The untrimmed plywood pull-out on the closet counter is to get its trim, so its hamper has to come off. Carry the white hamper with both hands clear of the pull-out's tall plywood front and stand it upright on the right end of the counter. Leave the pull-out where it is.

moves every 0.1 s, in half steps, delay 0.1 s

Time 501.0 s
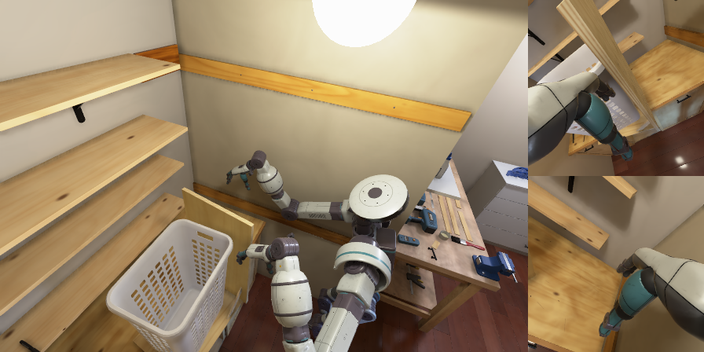C538 R477756551500600500408500539119t521486652i530630654m506630655e567793539 L509751408500600500592500460119t521514652i530370654m506370654e556754300

hold
R488496490500502500500t500503501i500497501m500496500e498492504 L506488494500500502500t500497501i500503501m500504500
R473490475500506500500t500507501i500493501m500493500e492478508 L516472487498500506500t500493501i500507501m500507500
R457480458500510500500t500510501i500490501m500490500e486460511 L529452475498500510500t500490501i500510501m500510500
R448476446500512500500t500510500i500490500m500490500e484448513 L537440469495498514500t500490500i500510500m500510500
R440466434500512502500t500510500i500491500m500490500e480432513 L545426462495498516500t500490500i500509500m500511500
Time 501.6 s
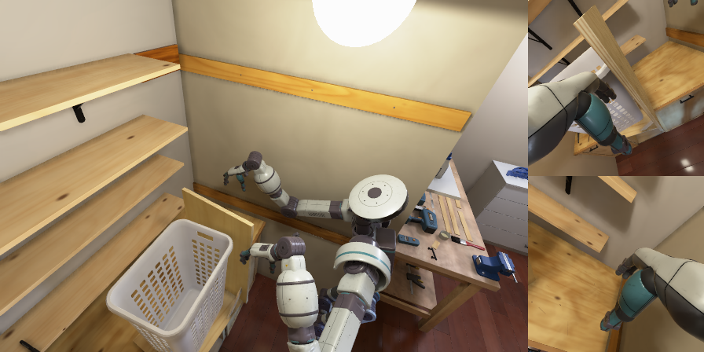C538 R469752544501600500410501544101t521497653i530618655m506619654e564785541 L514742404493600498592506461101t522503653i530382655m506381654e561748297

R435458424502512506500t500510500i500491500m500490500e476418511 L550418458493498518500t500490500i500509500m500511500
R437448418506512508500t500506500i500491500m500495500e476408509 L550412450493498520500t500494500i500509500m500505500e543456476
R441440414508512508500t500505500i500497500m500495500e474398505 L546414448493496520500t500495500i500503500m500505500e524480487
R449432412508508510500t500501500i500502500m500499500e476394501 L542422443495496518500t499500500i500499500m500501500e496512502
R457428412510506512500t500508500i500497500m500497500e482392497 L536430441497498520500t500492500i500503500m500503500e482532509
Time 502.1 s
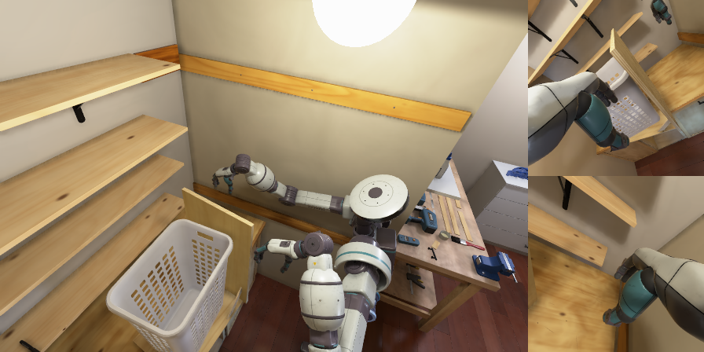C538 R454739523497600506416494553082t522507653i530609655m506609654e557760542 L526720391475597493590521463081t521493653i530391655m506391654e567741293

R467422415509504514500t500501500i500499500e488388496 L526442437497500520500t500499500i500501500e480546513
R479416415509500514500t500501500i500501500m500499500e492388494 L522452435497500522500t500498500e482552513
R491412416507498516500t500510500i500495500m500495500e498388494 L516464433501502522500t500490500i500506500m500505500e479566519
R501410416507496516500t500499500i500499500m500498500e504388494 L508474432503502524500t500501500i500501500m500501500e485576519
R505408416507494516500t500501500m500498500e510386494 L498484432505504524500t500503500e491588524
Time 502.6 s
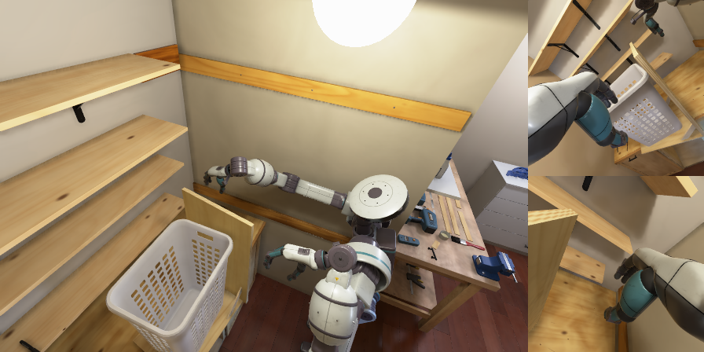C538 R448717502485598516418479553070t522515653i530605655m506605655e556730540 L530708374455589495583540462069t521485653i530396655m506396655e560759298

R509414416505492516500t500495500i500501500m500501500e512394488 L490496432505504524500t500505500e495598526
R515416414505492516500e509418478 L482502431507504524500e505604528
R521418413505490516500e503442468 L476508433509504526500e515610529
R525424409505490516500e497458462 L468514435509504528500e527618531
R527430405505490516500e499458462 L458520438511504528500e529622541
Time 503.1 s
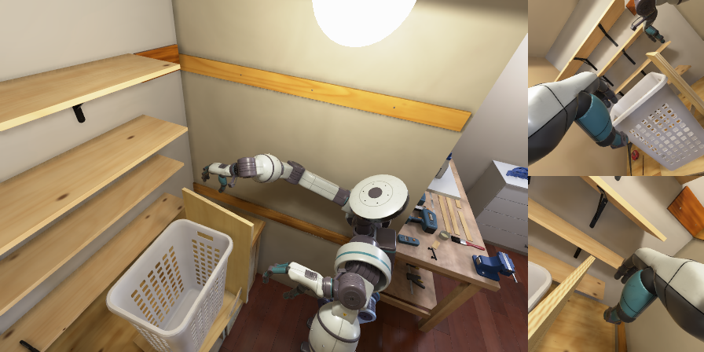C538 R451698482471594520418465546075t521510653i530606655m506606655e557712535 L526707359437578504571559462076t521490653i530394655m506394654e561780304

R528436399505488516500e511434468 L448522442513504530500e516622561
R530450397503488516500e523414475 L440526448513504532500e503622582
R534464395503488516500e531406475 L430528455513502530500e495614594
R536472391503488514500e535404467 L419528461513502528500
R538492389503488514500e535412463 L407528469513502524500
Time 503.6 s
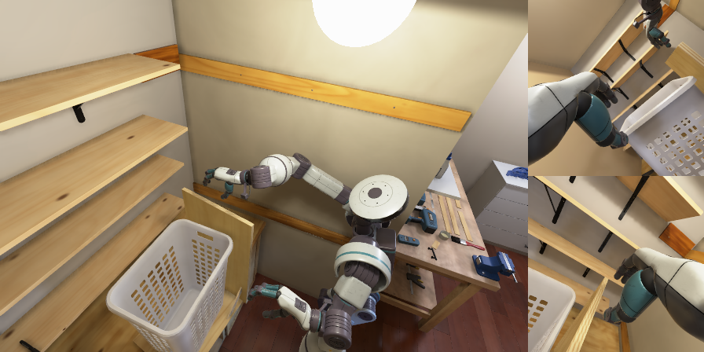C538 R459683452455587521421450535075t521510653i530606655m506606655e563689525 L507713345418555516549582469076t521490653i530394655m506394654e563815326

R538510389501488514500e536418459 L397526474513500520500
R540528393501488514500e527440463 L387518482513496514500
R542548401504488512500e505480466 L382512490512496506500
R541566411504488510500e491506474 L380504498510496496500
R537578423504490510500e483518473 L380498504508494488500
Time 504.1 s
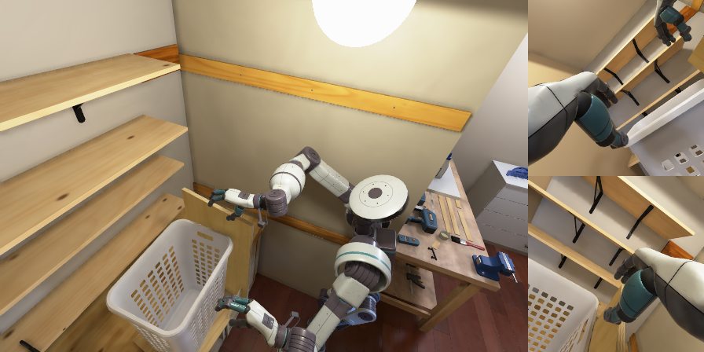C538 R469692425442580519424440525075t521510653i530606655m506606655e567678515 L479716340414546520542588479076t521490653i530394655m506394654e558822338

R537588431504490510500e481522473 L384496508507492484500
R536598439504492510500e479528475 L394498508505492482500
R530588451502494508500e481528479 L414502509505494482500
R521572467502496504500e483526481 L438506508503496486500
R511554484502498502500e486520489 L462512507502498492500
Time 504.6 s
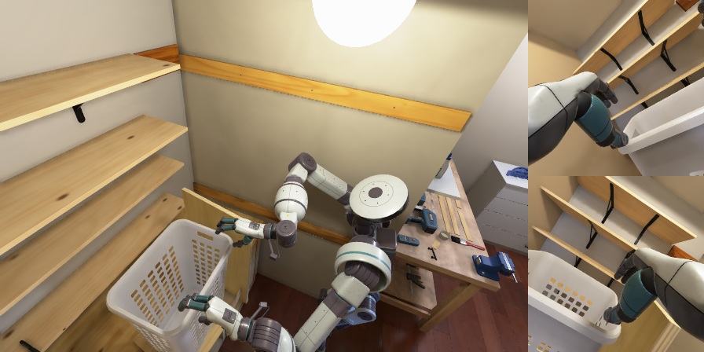C538 R477712412435574517428433519076t521510653i530606655m506606655e563683510 L455716342420557519555582485076t521490653i530394655m506394654e552813335

R506540492e490514494 L480516505502498496500
R504522496 L492510504
hold
hold
hold
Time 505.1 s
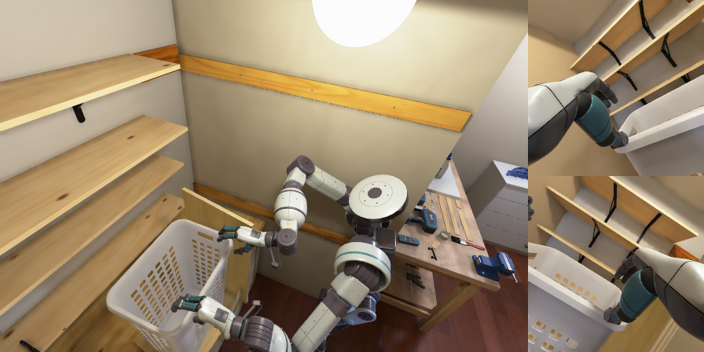C538 R478719410434574517429432518076t521510653i530606655m506606655e561686508 L451719342422559519558581487076t521490653i530394655m506394654e550812335

R500504500i500501500 L500506502i500499500
R500522500t500504500i500498500m500496500 L502524500t500497500i500502500m500504500
R498542500t500505500i500497500m500495500 L502544498498500498500t500495500i500504500m500505500
R494558500m500495500e488524500 L498560500m500505500
R492562500t500504500i500496500m500495500e486530501 L492564502t500496500i500504500m500505500
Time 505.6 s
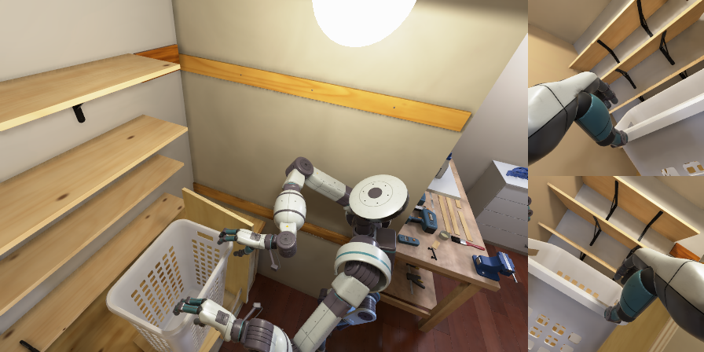C538 R477727410434574517429432518068t522514653i530604655m506601655e559690508 L452727342422560518558580486068t521486653i530397655m506399654e554818337

R488564504t500504500i500496500m500495500e480546505 L488564504t500496500i500504500m500505500
R486556505i500496500m500495500e476560507 L486556503i500504500m500505500
R486548507t500503500i500495500m500495500e480554509 L486548505t500496500i500505500m500505500
R490538506t500504500i500495500m500495500e482554509 L488540506t500496500i500505500m500505500
R494524502i500495500m500495500e486544507 L494524502t500496500i500506500m500505500
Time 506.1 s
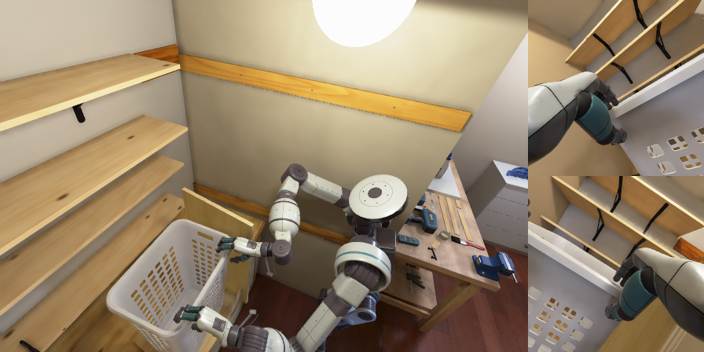C538 R474740411435574517429432518055t522519653i530597655m506593655e554703510 L448741344422560518558580486055t522481653i530404655m506407655e559827343

R498516500t500504500i500494500m500495500e488540506 L500514500t500496500i500506500m500505500
Rt500504500i500494500m500495500 L502508500t500496500i500506500m500505500
R502502500t500504500i500493500m500495500 Lt500496500i500506500m500505500
Rt500505500i500493500m500495500 Lt500495500i500507500m500505500
Rt499505500i500493500m500495500 Lt500495500i500507500m500499500
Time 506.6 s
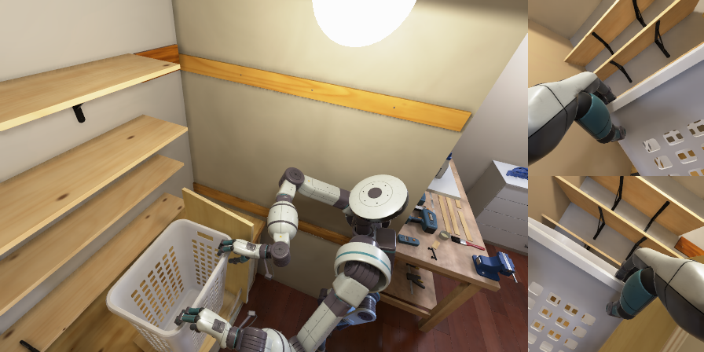C538 R474742411435574517429432518040t522525653i530587655m506585655e552708510 L448743344422560518558580486041t522474654i530413655m506414655e560828344

Rt499505500i500493500m500495500 Lt500495500i500501500
Rt500505500i500493500m500495500 Lt500495500
Rt500505500i500493500m500495500 Lt500495500i500500499
Rt500506500i500498500m500495500 Lt500495500
Rt500506500i500499499m500495500 Lt499495500
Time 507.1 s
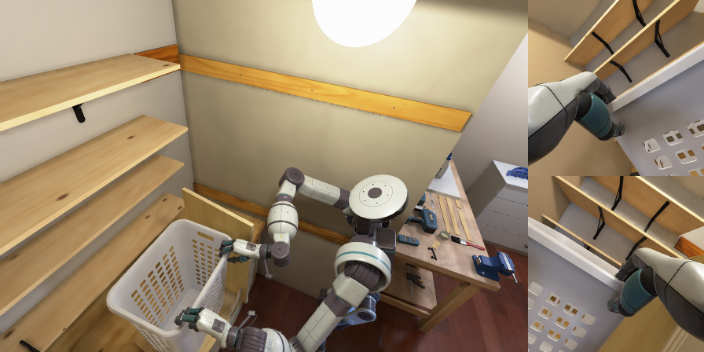C538 R474742411435574517429432518024t521533654i530578656m506577655e552708510 L448743344422560518558580486033t522467654i530414655m506412655e560828344

Rt500506500m500495500 Lt499495500
Rt500506500m500495500 Lt500495500
Rt500506500m500495500 Lt500495500
Rt500506500m500495500 Lt500495500
Rt500506500m500494500 Lt500495500
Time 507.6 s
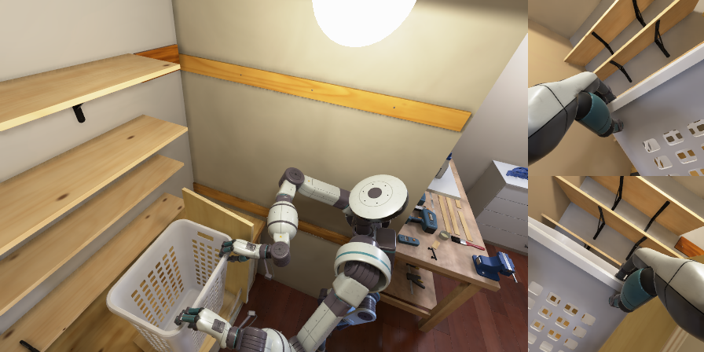C538 R474742411435574517429433518011t522543654i530579655m506570655e552708510 L448743344422560518558580486026t521459654i530414654m506412655e560828344

Rt500506499m500500499 Lt500495500
R502494498t500506500e494528504 L502492500t500495500e508494490
R504460496502498504500t501509497i500494498m500494497e486588505 L504472498502500502500t500495500e532472455
R508410494506500510500t502519493i500486496m500488496e492616496 L506450496502500504500t500495500e551444428
R512378498505500516500t503531486i500481494m501485494e507608476 L508442496t500495499e557428424
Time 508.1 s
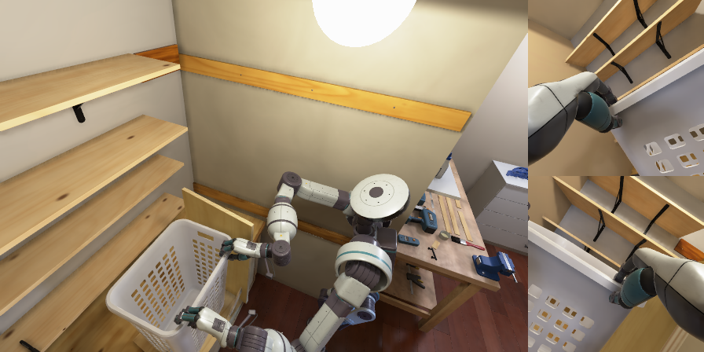C538 R474734410433572517430431516006t522546654i530575654m506568655e550723511 L448737343421559519557581487019t522452654i530414654m506411655e565822336

R514382499505500516500i500484494e524598459 L508450498500500502500t500492497i500506499m500504499e554428436
R508426502i499482493e528620447 L504476500t501486494i500510498m500507498e550444446
R494498508498502502500e528664437 L494512504498500496500t501490496m500509498e544464452
R486592513492502488500m500489494e530682451 L486532507t502492497i500513497m500509497e529490471
R488598512494502488500e521622479 L488526506t502491496e512504490
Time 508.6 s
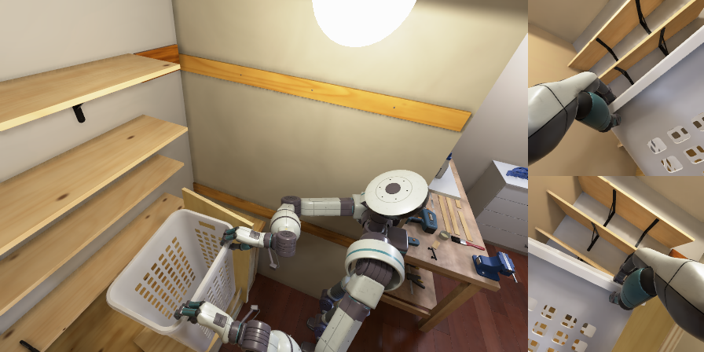C538 R475726411434573517429432517003t522547653i530575654m506567655e557757497 L449733344423561518559579485013t521449652i530418654m506414655e576808322

R496544504498500498500e510544498 Lt503486495i500508498
Re502498504 L506486498t505484494
hold
Rt501528487m501488493 Lt506482493i499507498
R502496498
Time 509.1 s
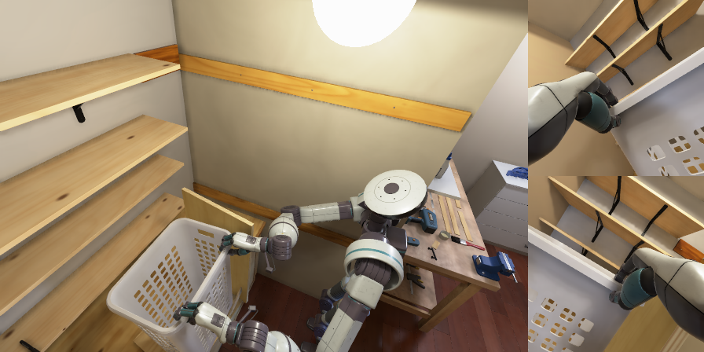C538 R475731411435574516428433518002t523548652i529575653m506567655e558763496 L449732343423561518559580485013t519450652i530419654m507414654e577808321

R498488498e494476510 L496488500t506481493i499508498m499507498
R500470498e487450516 L498470498t506480492i500509497
R504446492e485418519 L504442492
R504428488500498504500t500528488e485394519 L506426488502498504500t507479491i499510497m500508497
R499416482500496504500e487372518 L505408480502496506500t508478491i499511497
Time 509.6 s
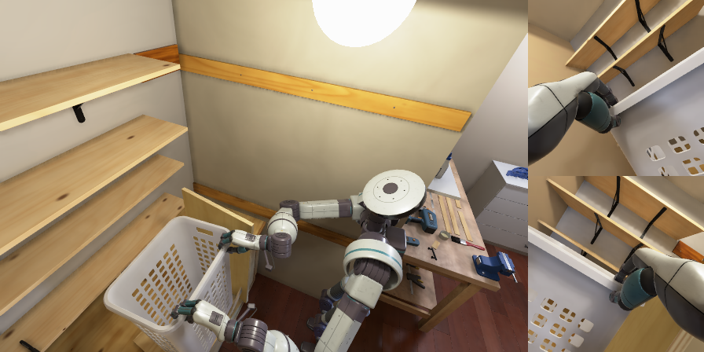C538 R473723410435574516428433518003t523548652i529575653m506567655e555748499 L448723342423561518559579485013t519450652i530419654m506414655e572801318

R489412478500496504500e491356514 L499400474500496506500
R481402469500494506500e498346506 L495388464500494508500t509476490i500512496m500509496
R481392463500492508500e508344498 L493382460500494510500
R485386461498492508500e518346491 L498376456500494512500t509474489i499513496
R487384462498492510500e528348487 L502370458500494512500
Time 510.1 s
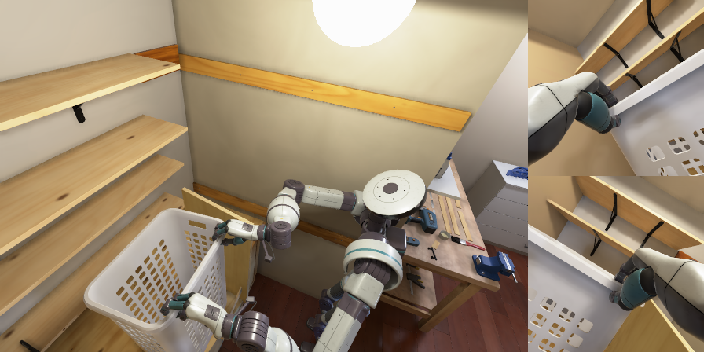C538 R468698402432573511429431516003t523548652i529575653m506567655e556710498 L445696333420559513558580485012t519450652i530419653m506414654e564779308

R489388466496492510500t499527488m501487493e537356485 L505372462499492514500t510473488i499514496m500510497
R489390472496492510500e545364484 L505372468497492514500
R491386478496492512500e553368482 L505370476497494514500
R495388484496494512500e559376482 L509370482497496514500
R502408492498496510500e550404488 L512396490499496514500
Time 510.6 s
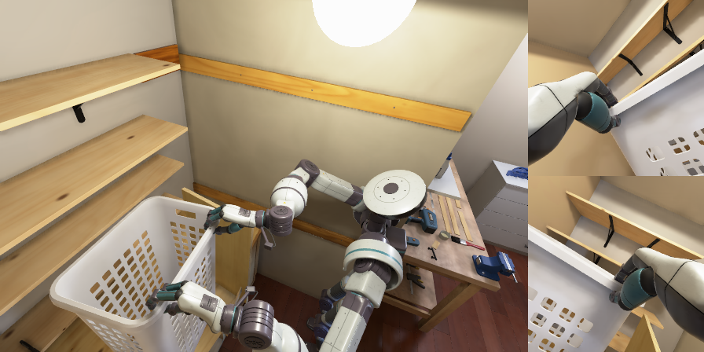C538 R464671394427569504433428516003t523548652i529575653m507567655e567676493 L445664324417555506554583485012t519450652i529420654m506414654e565750297

R506434498500496508500e536436493 L512426496499498514500
R504454502500498508500e526458499 L506448502
R500458504498498508500e526458497 L502450504502498510500
R500462502e526460495 L504450502502498510500t511473488m500510496
R504458502500498508500t498527489e528460495 L508448500e494478502
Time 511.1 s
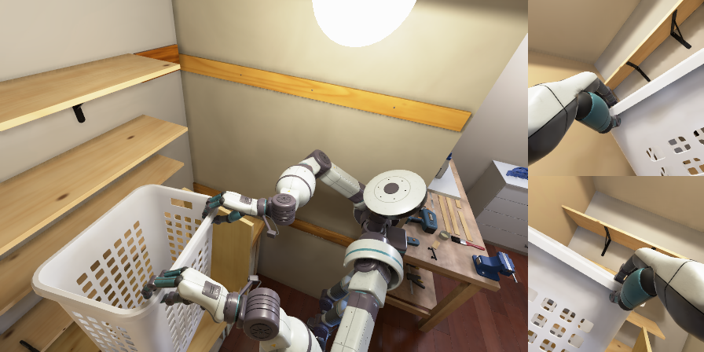C538 R464658393425566501435426517003t523548652i529575653m507568655e575663490 L446650324415552503551584484012t520450652i529419654m506414655e571734292

R510456502e526462495 L512446500502500510500e469498521
R510452506500500508500e524468497 L510444506502500510500e445514538
R506458510e516480499 L504450510500498510500e438514544
R502464510500500506500e510488500 L502452510e440510544
R502462508498500506500e508488500 L504452508502498508500e446504544
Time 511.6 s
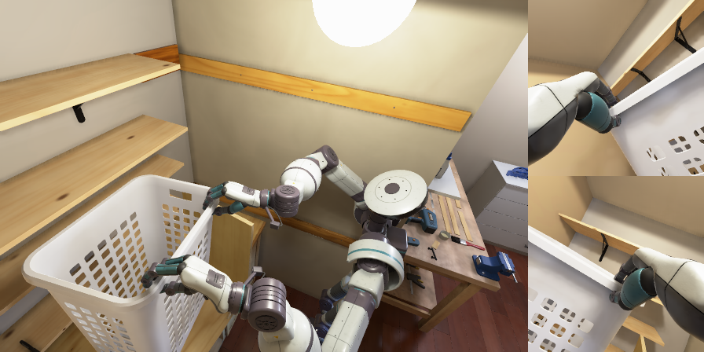C538 R465648394423564500437425517003t523548652i529575653m507568655e580657489 L448637324413549502548586482012t520450652i529419654m506414654e558734301

R508448508498500508500e520476497 L512438508502500510500e434496558
R516426513500502510500e538456493 L520416513500498512500e417482581
R521416521500502510500e538456495 L523402521500498512500t512473488m499510496e410466597
R525406531498504510500e532466503 L527392533497498514500e429446585
R525398541496504510500e528470507 L526384543497500514500
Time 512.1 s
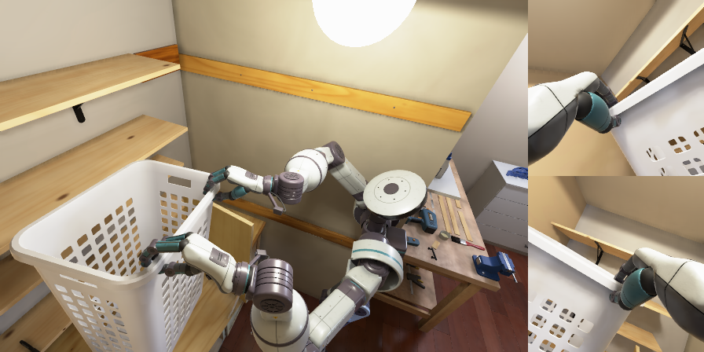C538 R467630398421561499440423520003t523548652i529575653m507568655e587649488 L452617328411546500545587480013t520450652i529419654m506414655e538724321

R526394545496506510500e532468507 L526380547499500514500
R528396549498508512500e532466505 L530380551499500514500
R534394553498512512500t497526489m500486492e534468507 L534382555501502514500
R538398557500512508500e532470505 L536388561501502514500
R540400565500514508500 L534392569501504514500
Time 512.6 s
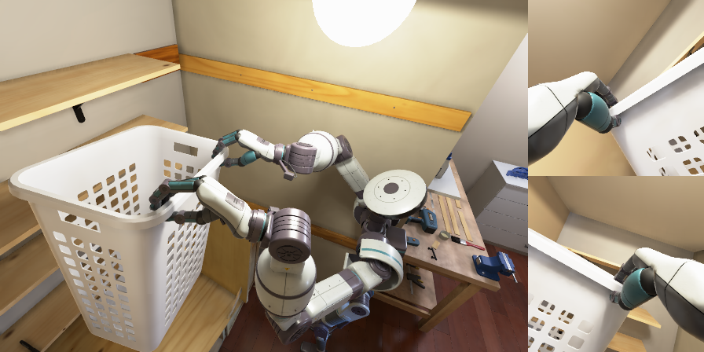C538 R474603410418557503446421527003t522548652i529575653m506568656e595641489 L459587342409541500540589477013t520450652i529419654m506414655e533699336

R539402573500516508500 L533398575503504514500t513473488i500515495
R539408579500518506500i500484495m501484491e538472505 L531404583504504512500
R541408584502520506500e542468500 L529408585506504512500
R545412584502522506500e538472497 L533414587506506512500
R551412584504522504500e542472498 L539416585508508512500
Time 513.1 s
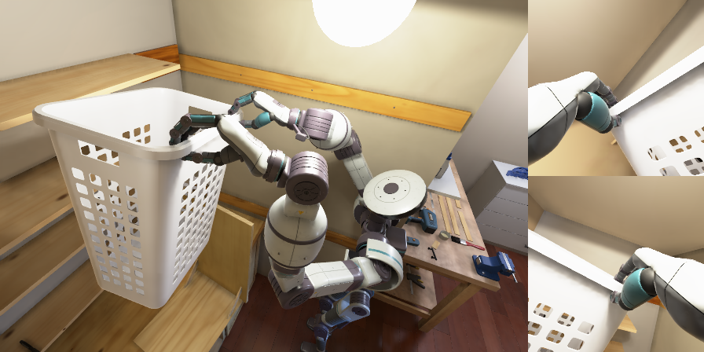C538 R483582429418555512451420535003t521548652i529574654m505570656e602635490 L465566361408539504537590475013t520450652i530419654m506414655e533682349

R553418586504522504500e540474501 L541422588510508512500
R553424590504522502500m502481489 L541432592510506510500
R549430596506522502500 L534440597510506508500
R544436602506524500500 L530448603512508508500
R544442604508524500500i500487495 L528458605514508507500
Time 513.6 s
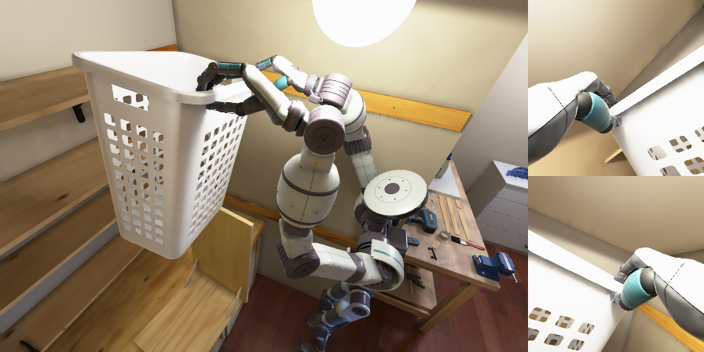C538 R497560455422555528458419542004t521548652i530573653m507571657e613628491 L476547388408537512534591477013t521450652i530419654m506414655e537664368

R550444602510524498500 L530464605514508505500
R554448602510524498500 L536470603514508503500
R560452602512524496500t500525490i499489496m500478487 L540476606516510503500
R562458604514522497500 L540488608516510501500
R560466610514522495500m502479488e532486545 L536500611518510499500e490506550
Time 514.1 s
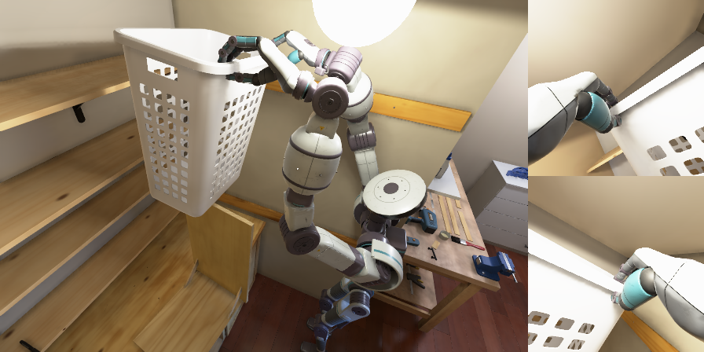C538 R511547481431557544461419543003t517549652i529571652m501573657e619625495 L485541416411539522535592482013t521450652i530419654m506414655e539657384

R554476618514524495500e534486553 L530512615518508495500
R552482616514524493500t506525490i500491497e534492557 L526522615518508495500t513473488m500510495
R546492602512520494500e532494563 L524526601518508495500
R541498584512518494500 L523528583516506495500
R532502559510514496500 L520522557514504497500
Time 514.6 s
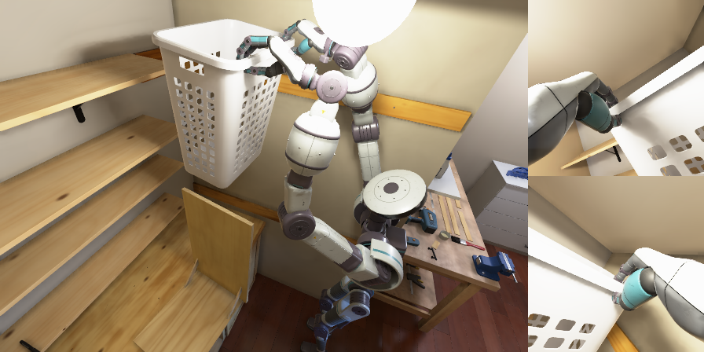C538 R524544509443558559460418541003t517549652i530570652m503574658e627622509 L493547446416543533542590488013t521450652i530420654m507414654e538658398

R525500539508510498500e504508544 L515518535512504498500
R513500518508508502500t506524491i500492498m504476487 L506512510
R504500504
Rt508525491m506476486
L492500488
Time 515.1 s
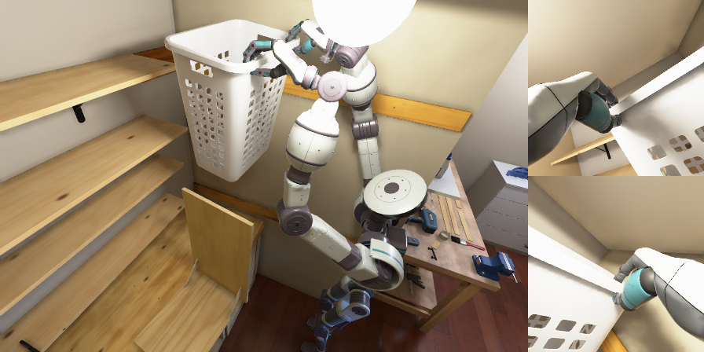C538 R527545514446557562459418540003t515548652i530569652m500574658e628623515 L496550452418544536543589489012t522450652i530420654m507414654e537660401

hold
Rm503473484e484508507
R506496500504504504500e470518511
Re462522513
Rt507524491m502475485e462522511
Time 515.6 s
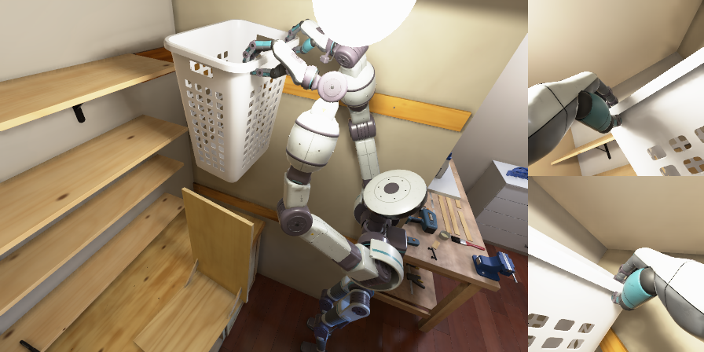C538 R528545515447557562459418540003t518549652i530570653m505574658e623626516 L496550452418544536544589489013t521450652i530419654m507414654e537659401

Re460524509
R500498498t507524491m500473484e456528506
Re458524500
Rt508525490m496474484e460524499 Lt514473489m499511496
Rt511525490i499493497m500476486e460522495
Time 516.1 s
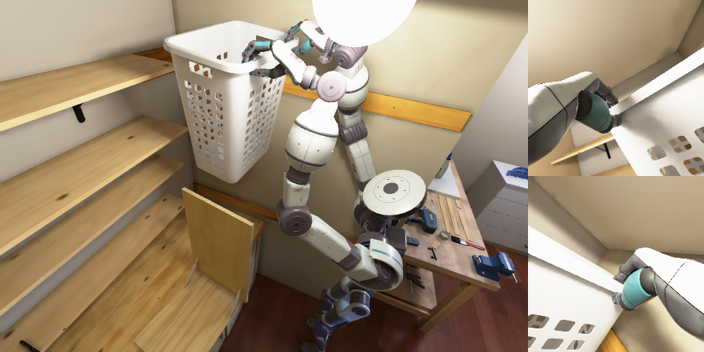C538 R527545514447557562459418540003t516548652i530570653m506573657e613631515 L495550452418545536544589489013t521450652i530419654m507414654e537659401

Re460524493
Rt511525490m498474483e458526490
R500496498e458526488
Re461524485
Rt512525491m499476486e461526485
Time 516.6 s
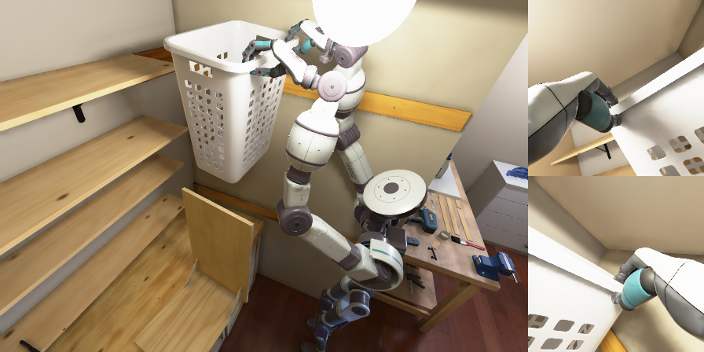C538 R527545514447557562459418540003t517548652i529570652m508573657e604636511 L495550452418545536544589489013t522450653i530419654m506414654e537659401

Re463526481
Rt514526490i500494498e465524477
Re459528466
R506496504t517527490e448536452
R500500502e456534456
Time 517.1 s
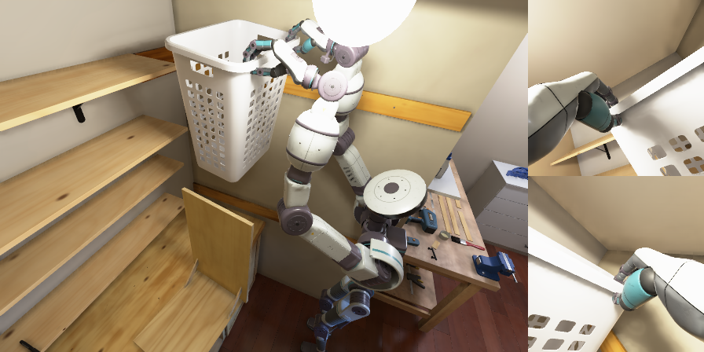C538 R527545515446557562458418539003t515548652i529569652m503573657e597640504 L496550452418545536544589488013t522449653i531419654m506414655e537659401

Re466526457 L492500488
R504496502e473522467
L496502490
Rt518527490
hold
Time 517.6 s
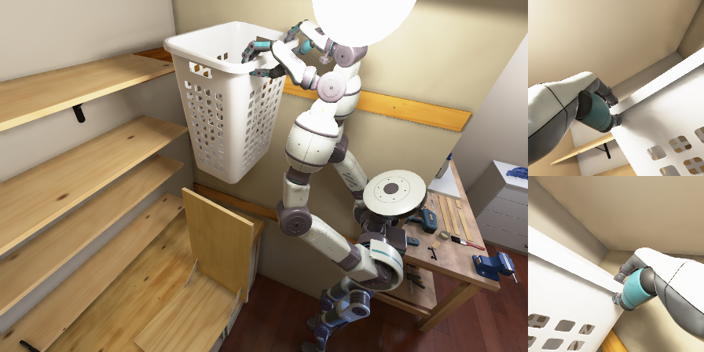C538 R527545514446557562458418539003t516548652i529570652m503573657e593643497 L496550452418545536544589488013t522449653i531419654m506414655e537659401

hold
R504498506 L494504492
R513500520504504506500e487514532 L504510504510498504500
R525506539506502504500t519527489i500496499e484522561 L517520525512498502500
R534516565506502504500e483530589 L528534549514498503500
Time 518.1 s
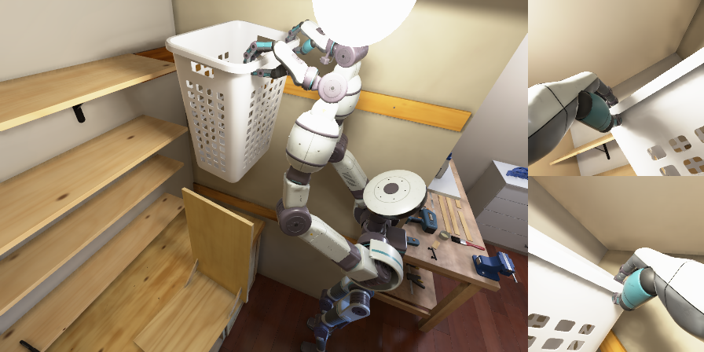C538 R529546516446556563458417537003t516548652i529570652m503573657e592645503 L498552454418544537543589490013t522449653i531419654m506414654e536661403

R537526581506500504500e488538614 L536546565512498502500
R537548587506498504500e480554621 L535562571510498502500
R529572583504498504500e466576613 L530580565t513474488i498517494m499512495
R512592560500498504500e455594592 L510594544
R495604538496500506500e453600574 L491598522504496504500
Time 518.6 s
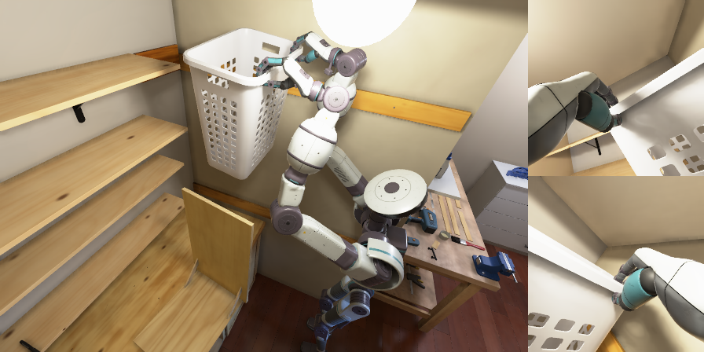C538 R536561536443554562456416532004t516548652i530570653m503573657e585660529 L507569473418542538543590492013t522450653i530419654m506414654e529673410

R482610513494502506500 L474600499502496504500
R476610501492504508500 L468596487500498506500
R476610495492506510500 L465594483498500506500
R476612493492506510500 L463592481498500506500e462596455
R474610491492506510500 L461592481500498508500
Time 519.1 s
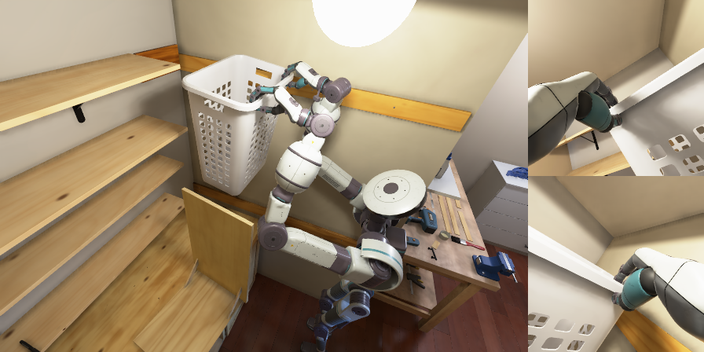C538 R529591537440556558459417537004t516548652i530570653m503573657e573687539 L500593473416542536540591487013t523450653i529419654m506414654e519694404

R470610489492506510500 L459594478500498508500
R472604491494506508500 L461592481500500506500
R476594493496506508500 L467584481502500506500
R484586497496506508500e489586518 L475580485
R490586502e493586520 L482580489504498504500
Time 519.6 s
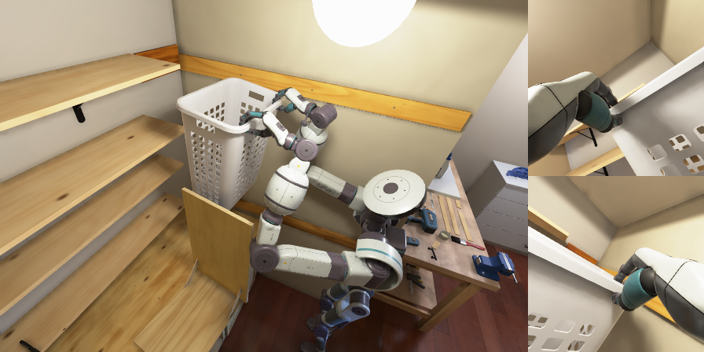C538 R521617534439556556462417542003t516548652i530570653m503573657e566711541 L491615470415540535536591482013t523450653i529419654m506414654e514715394

R494582506498504506500t519528489i499494498e497584518 L488578494504496504500i499516494m500511495
R494574508498504506500e499578516 L490572496t511475489
R496558508e501564516 L490560496
R498546506500504506500e501552514 L492548494506498504500
R502524504e502532510 L496528492
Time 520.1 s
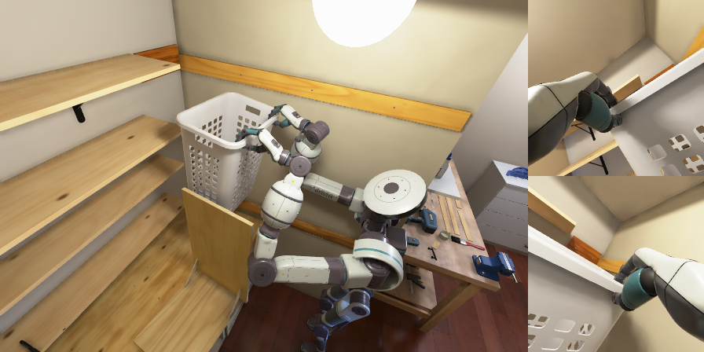C538 R518635535438556555462418543004t516548652i529570653m503573657e566727545 L489632471415540533536591481013t523450653i529418654m506414654e513729389

hold
R510494502500504506500
hold
hold
Re491518480
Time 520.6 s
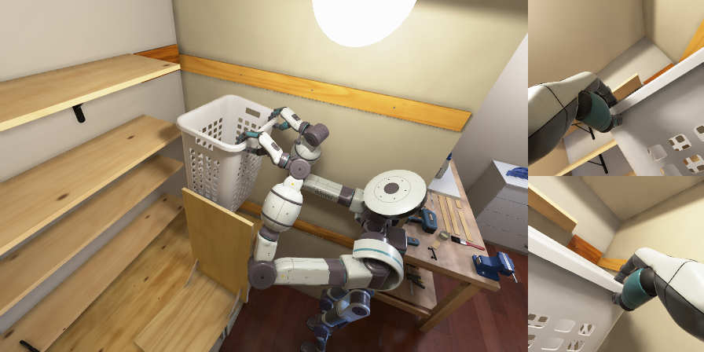C538 R519636535438557555462418543004t516548652i529570653m503573657e566728545 L490633471415540533536591481013t523450653i529418654m506414654e513730389

Re480528455
Re476532443
Re476532439
Re478528437 Lt509475489
Re478528435 L500498492
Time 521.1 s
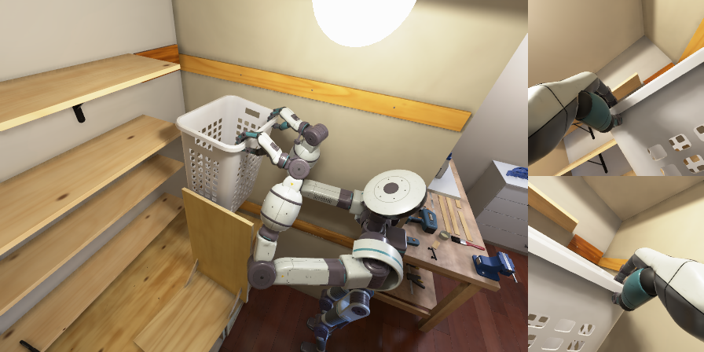C538 R519636535438557554462418543004t516548652i529570653m503573657e560734530 L489633471415540533536591481013t523450653i529418654m506415654e513730389

Re482526441
hold
R504496504
hold
hold
